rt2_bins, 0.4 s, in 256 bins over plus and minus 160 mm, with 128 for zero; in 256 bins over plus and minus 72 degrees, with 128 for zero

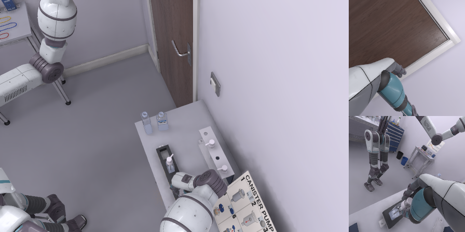R 567 -475 136, -2 -1 -100, -21 98 -1, 16, tips 20 38 152, 36 76 155, 9 73 153. L 822 49 769, 29 -96 0, -96 -29 -2, 119, tips 21 14 152, 30 -130 154, 6 -130 154. Camera 312 -803 1458, 31 41 -86, 75 -66 -5

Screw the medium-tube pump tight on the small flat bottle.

0 127 127 128 128 128 55 253 128 126 129 128 128 128 128 129 128 128 128 128 128 128 128 0 128 128 128 128 128 128 128 128 128
